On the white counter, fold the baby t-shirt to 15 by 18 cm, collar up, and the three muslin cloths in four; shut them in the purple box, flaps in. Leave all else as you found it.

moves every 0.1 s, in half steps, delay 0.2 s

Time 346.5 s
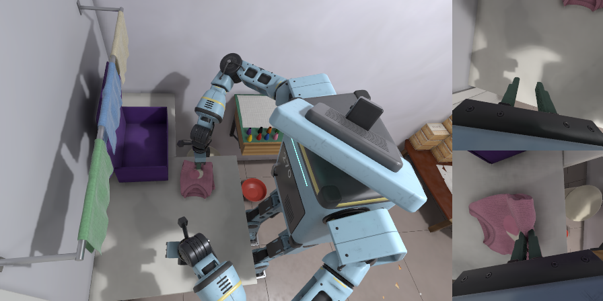C556 R502778406501599489488511599006e530688473 L487754306472593522596526511034e554708236

R500460496511500500500e486476492
R498456495510500502500e488478493
R498454495508500501500e492480494
R498452495506500501500e494478498
R499452497504500500500e496476498
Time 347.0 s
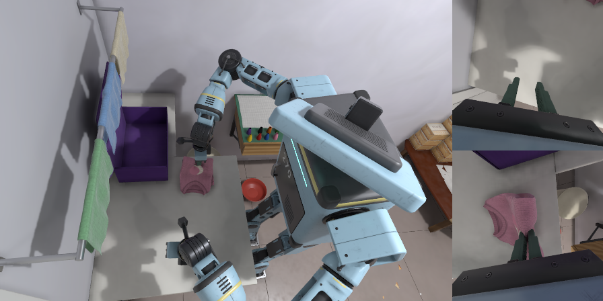C556 R502767404500600498488502599006e527682472 L487754306472593522596526511034e554709236

R496450500
R490446502
R486442503
R482438505
R478438506
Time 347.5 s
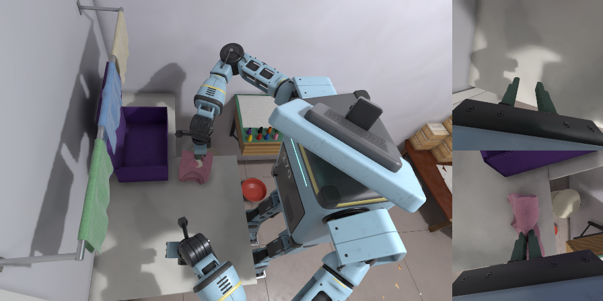C556 R500753404500600499488501599006e528676473 L487754306472593522596526511034e554709236

R475440507
R475444507
R475446507
R475452507
R475454507e498476495
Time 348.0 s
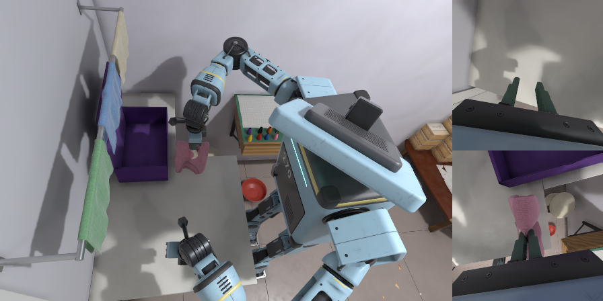C556 R494737406500600499488501599006e529670474 L487754306472593522596526511034e554709236

R475458509
R473460508
R473464508
R473464508
R470466509502500501500
